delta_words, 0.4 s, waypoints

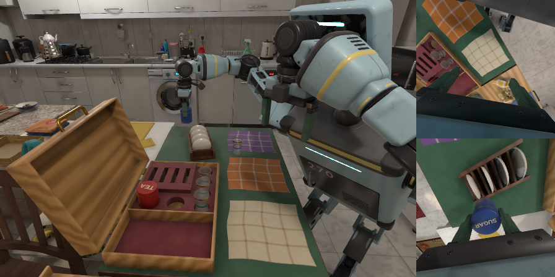R -113 407 1063, 0 100 1, -7 1 -100, 55. L 188 249 531, 0 100 0, 59 0 -81, 110. Base. Camera 1386, -1 46 89, 100 1 0

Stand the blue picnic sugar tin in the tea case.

R left 15 down 3 near 164 tipaway 0 close 6 L right 0 tipaway 0 B500500500
